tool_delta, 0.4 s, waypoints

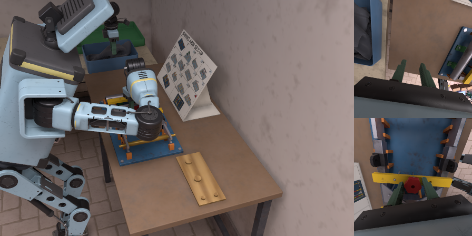R -153 932 1317, 0 100 1, -80 0 -60, 47. L -310 855 1727, -1 100 0, 33 0 -94, 36. Base. Camera 1036, 1 60 80, 100 -2 0

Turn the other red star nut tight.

R500499499500500442500 L500501501499500500500 B500500500
